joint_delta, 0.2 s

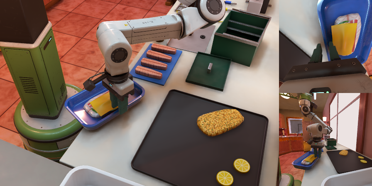R joints 13 53 120 130 136 95 -20, 357 -333 902, 0 0 -100, -75 66 0, 26. Torso joints 563. Base. Camera 497 -942 1559, -9 72 -69, 99 12 0

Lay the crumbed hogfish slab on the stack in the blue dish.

R498495515483513483505500 B500500500
